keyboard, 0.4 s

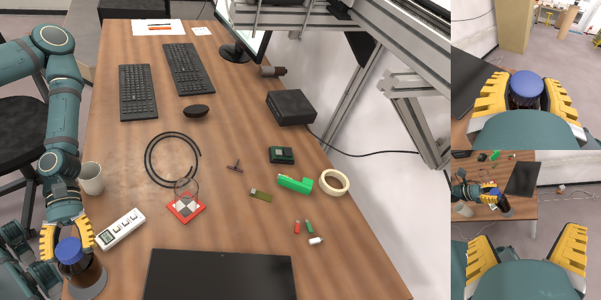R -458 434 22, 74 63 24, 33 -2 -94, 87. L -256 589 235, 36 27 -89, -93 0 -38, 46. Camera 757, 8 73 68, 99 -11 0

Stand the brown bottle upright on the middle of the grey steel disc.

L> a3 f26 s7 e1 z24
